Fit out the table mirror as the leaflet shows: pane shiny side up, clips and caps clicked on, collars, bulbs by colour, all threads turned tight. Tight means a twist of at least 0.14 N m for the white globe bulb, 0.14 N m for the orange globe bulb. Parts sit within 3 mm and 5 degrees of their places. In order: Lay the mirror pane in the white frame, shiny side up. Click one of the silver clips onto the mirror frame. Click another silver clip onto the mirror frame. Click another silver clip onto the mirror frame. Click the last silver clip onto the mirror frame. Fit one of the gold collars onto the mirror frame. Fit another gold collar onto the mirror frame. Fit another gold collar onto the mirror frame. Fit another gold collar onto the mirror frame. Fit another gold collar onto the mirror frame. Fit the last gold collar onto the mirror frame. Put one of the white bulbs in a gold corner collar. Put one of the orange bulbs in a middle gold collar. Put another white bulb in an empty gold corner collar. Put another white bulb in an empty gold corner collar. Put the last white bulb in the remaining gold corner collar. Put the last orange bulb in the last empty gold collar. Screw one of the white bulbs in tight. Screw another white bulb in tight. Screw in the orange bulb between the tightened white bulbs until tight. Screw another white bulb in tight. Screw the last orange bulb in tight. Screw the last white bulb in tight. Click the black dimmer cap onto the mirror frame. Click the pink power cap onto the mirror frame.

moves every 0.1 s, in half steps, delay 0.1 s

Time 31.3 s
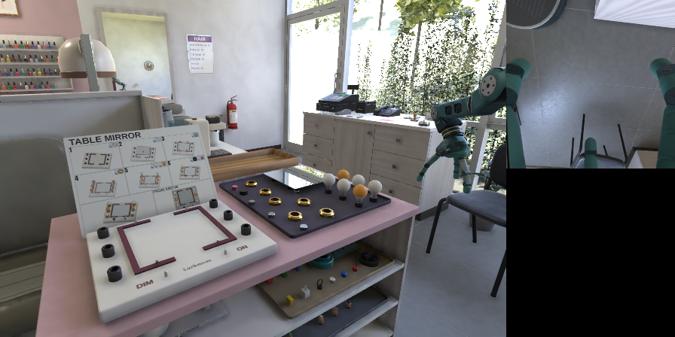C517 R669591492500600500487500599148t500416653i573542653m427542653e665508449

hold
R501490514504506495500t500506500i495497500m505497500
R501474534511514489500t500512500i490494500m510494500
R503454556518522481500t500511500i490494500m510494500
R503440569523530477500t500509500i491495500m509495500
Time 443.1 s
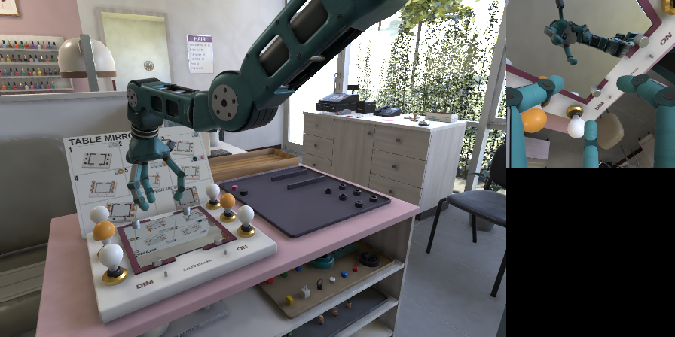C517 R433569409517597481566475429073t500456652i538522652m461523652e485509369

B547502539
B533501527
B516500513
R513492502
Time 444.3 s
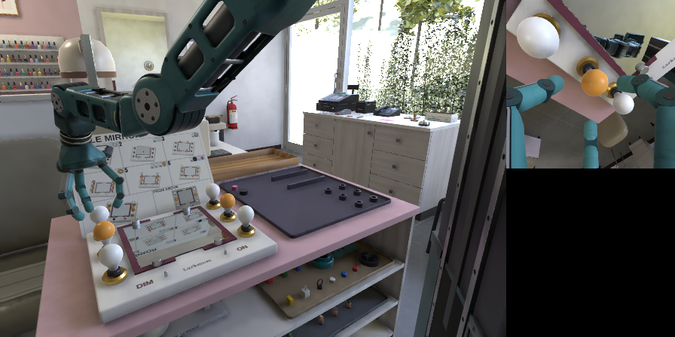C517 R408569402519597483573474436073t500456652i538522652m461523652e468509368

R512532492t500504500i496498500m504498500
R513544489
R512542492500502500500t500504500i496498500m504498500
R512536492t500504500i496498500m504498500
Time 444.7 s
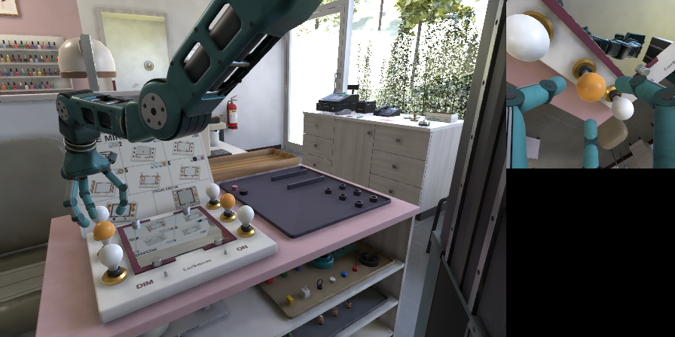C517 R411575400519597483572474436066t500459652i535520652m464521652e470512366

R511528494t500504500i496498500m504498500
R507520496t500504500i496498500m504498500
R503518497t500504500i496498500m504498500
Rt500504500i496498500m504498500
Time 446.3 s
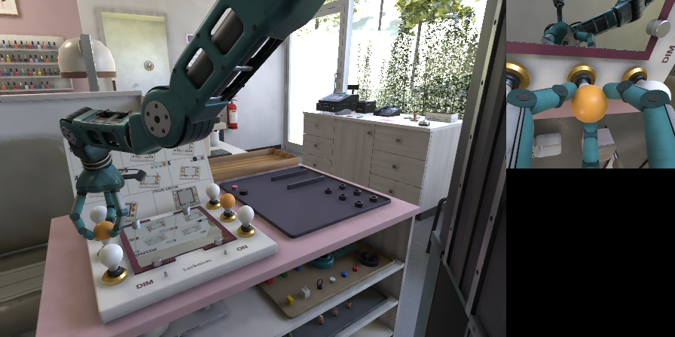C517 R413583399501596474507474404037t500473651i522513651m476514652e471513365

R504498501499620498500
R504498501499620498500
R506498500500620500500
R506498500500618500500
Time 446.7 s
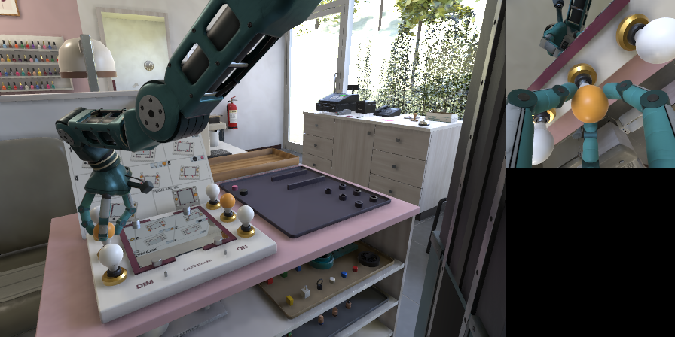C517 R413583399480597484426474438037t500473651i522513651m476514652e468511366

R506498498498620501500
R506498498497620499500
R506498498497620499500
R506498498498620501500
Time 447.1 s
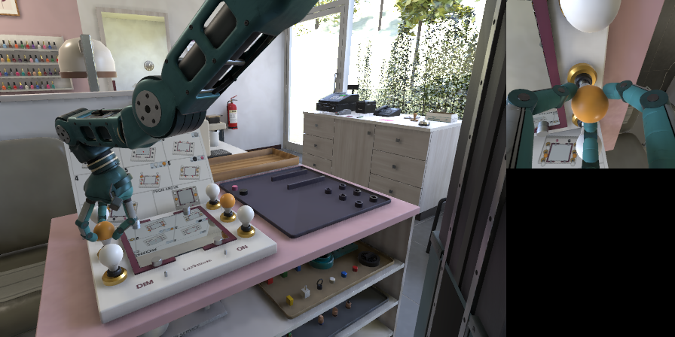C517 R412583399474597505405474514037t500474651i522513651m476514652e467509367

R503498497498620501500
R503498497498620501500
R503498497498620501500
R503498497499620503500
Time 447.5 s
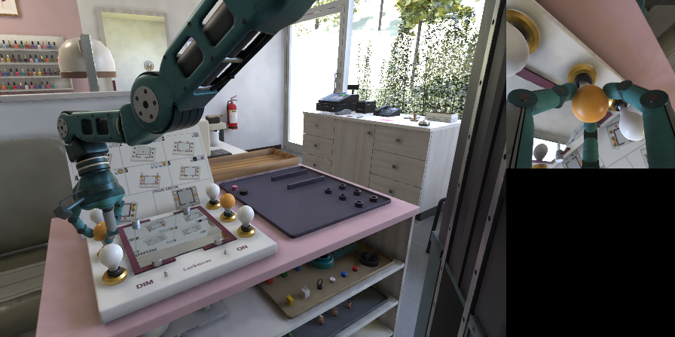C517 R412583399487596523447474581037t500473651i522513651m476514652e467509368

R503498497499620503500
R501498497499620503500
R501498497499620503500
R502496499499620503500
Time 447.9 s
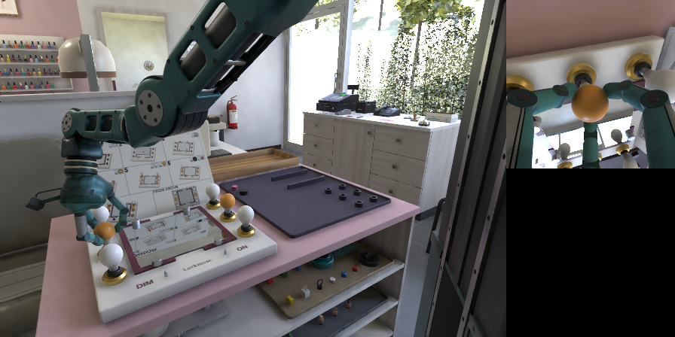C517 R412583399508596526525473593037t500473651i522513651m476514652e469510368

R502496499499616503500
R499494498499596503500
R501494497501572502500
R501494497501540502500
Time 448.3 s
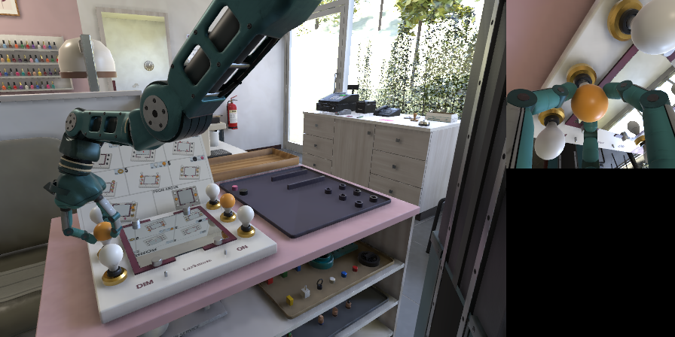C517 R412583399522597513581474552037t500473651i522513651m476514652e471512367

R501494496
hold
hold
Rt500506498i493496497m508496497
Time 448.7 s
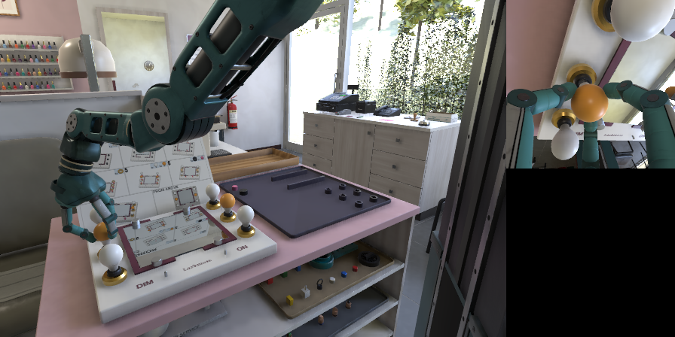C517 R413583399523597511587474542037t500473652i522513651m476514652e471513367

Rt500499500i499500500m501500500
R501494496500494500500i501500500m499500500
R501494496500488500500t500499500i501501500m499501500
R499496496501470502500t500499500i501501500m498501500
R499498496501448502500t500498500i501501500m497502500
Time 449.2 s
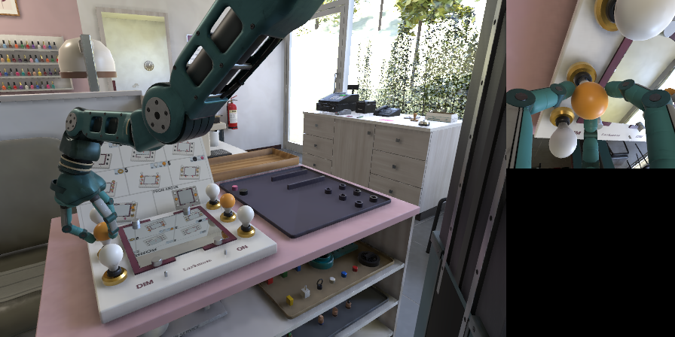C517 R413583399523597512584474547042t500470652i525515652m475514652e471512367

R501500497500418500500t500497500i502501499m497502500
R501500497500396500500t500498500
R503500497500384500500
R504500499500382500500
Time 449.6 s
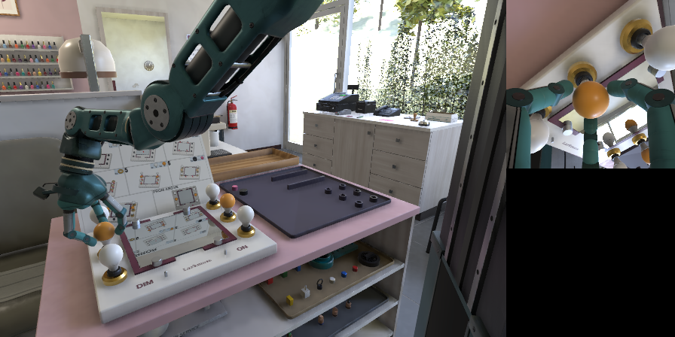C517 R413583399511597524543474587048t500467652i527516652m472516652e470512367

R504498499499380498500i499500500
R504498501499382498500
R504498501499380498500
R504500501499380498500
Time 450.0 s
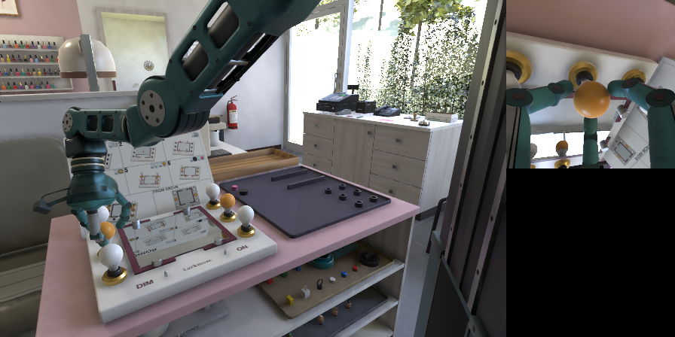C517 R413582399487596523454474585048t500467652i528516652m472516652e469510368

R503500501499382498500
R503500501500382500500
R501500504500380500500i498499500
R501500504499380498500
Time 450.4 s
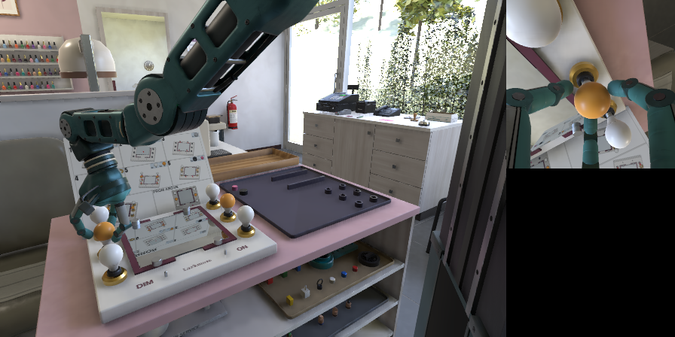C517 R413582399474596506406474522048t500467652i528516652m472516652e468510367

R499500503501380497500
R499500503502380499500
R499500503500380500500
R497500503500382500500
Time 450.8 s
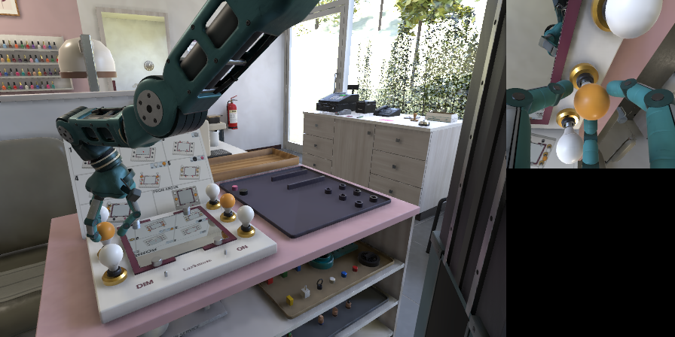C517 R413582399479597485421474444047t500467652i527515652m472516652e468510367

R497500503500382500500i501501500m499500500
R496500501500382500500i502501500
R496498499501380502500t500499500i503502500m499501500
R496500499501382502500
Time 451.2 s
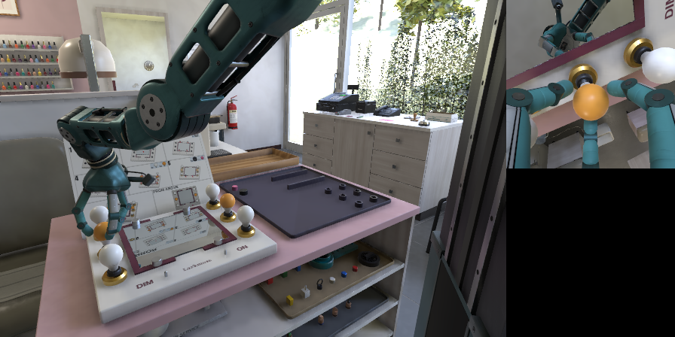C517 R413582399495596474479474406049t500467652i528516652m471516652e469511366

R497500499501382502500t500499500
R497500499503384501500t500499500
R497500499503404501500
R497500499500430500500
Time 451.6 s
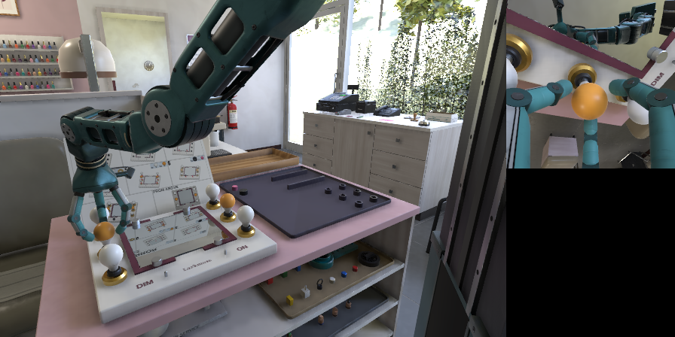C517 R413582399516597480560475424052t500466652i530517652m471517652e471514365

R500500500500462500500m499500500
hold
hold
hold
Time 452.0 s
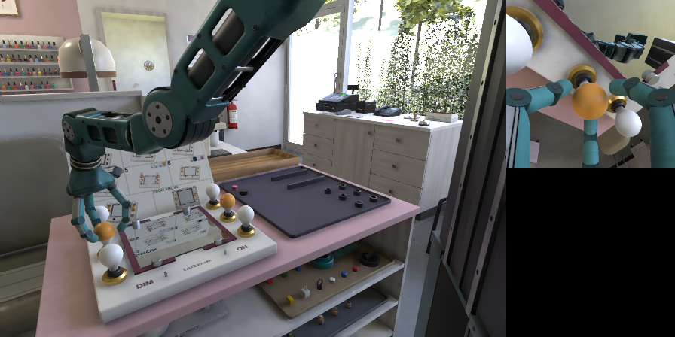C517 R413582399519597483572475435052t500466652i530517652m470517652e471514365

Rt500504500i497498500m504498500
hold
Rt500504500i497498500m504498500
Rt500504500i497498500m504498500
Rt500504500i497498500m504498500
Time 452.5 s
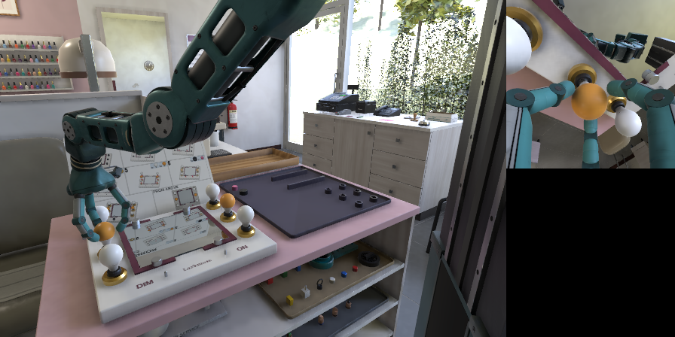C517 R413582399519597483572475435044t500470652i527515652m473515652e471514365

Rt500501500i497498500m500500499
Rt500499500i497498500m500500499
Rt500502500i498499500m504498499
R500500500t500508498i493496497m511494497
Rt500513496i486492494m516490494
R500500500500512500500t500514494i484491492m518490492
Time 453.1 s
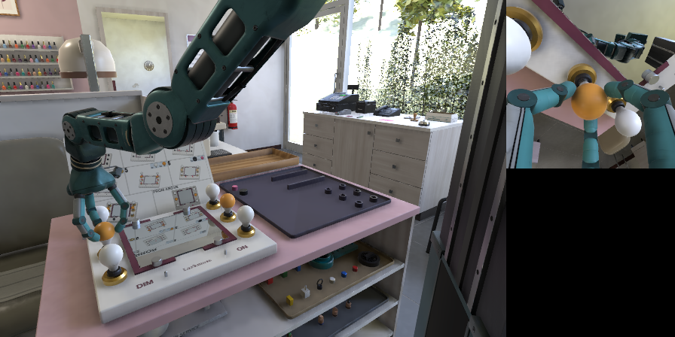C517 R413582399519597483572475435040t500472653i524514652m475514652e471514365

R501500502500534500500t500511496i487493495m515492494
R503500501498564501500t500508497i490494496m512493495
R504498501500594500500t500509497i489494496m513493495
R505500503500614500500t500510496i488493495m515492494
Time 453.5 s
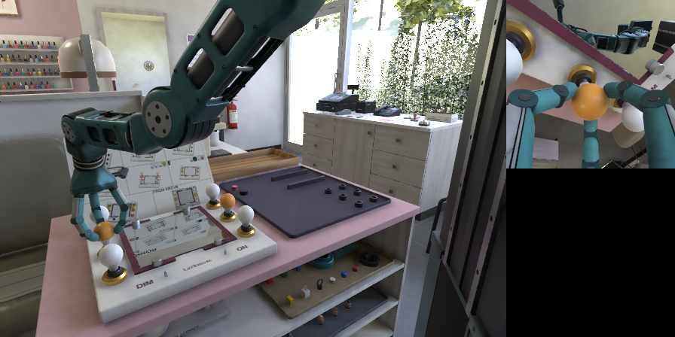C517 R413583399512597477548474416039t500473652i523513652m475514652e471514365

R504500501500620500500t500512496i486492494m517491493
R506500500500620500500t500513495i485492493m518490492
R506498500499620498500m518490492
R506498500499620498500m518490492
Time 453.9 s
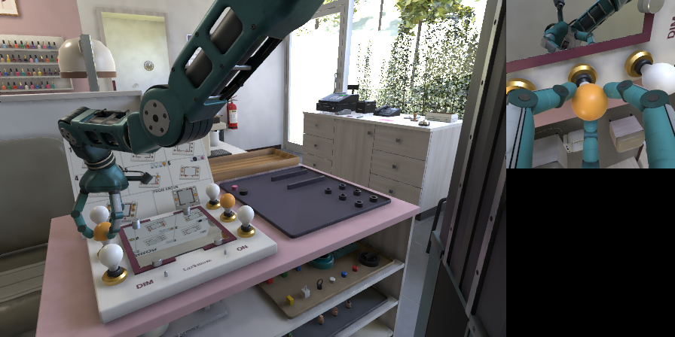C517 R413583399491597476470474408038t500473652i523513652m475514652e470512365

R506498498499620498500
R506498498500620500500
R506498498498620501500
R506498498498622501500
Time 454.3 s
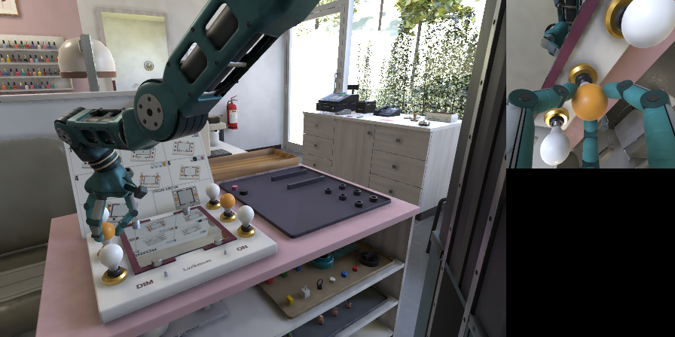C517 R413583399476597491411474462038t500473652i523513652m475514652e468510366

R503498497497620499500
R503498497497620499500
R503498497498622501500
R503498497499620503500
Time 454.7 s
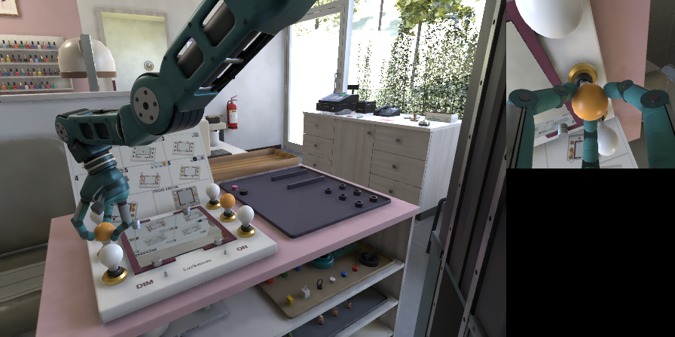C517 R413583399477597512413474542038t500473652i523513652m475514652e467509368

R503498497499620503500
R501498497498622501500t500512496m518491492
R501498497498622501500m518491492
R501498497499622503500m518491492
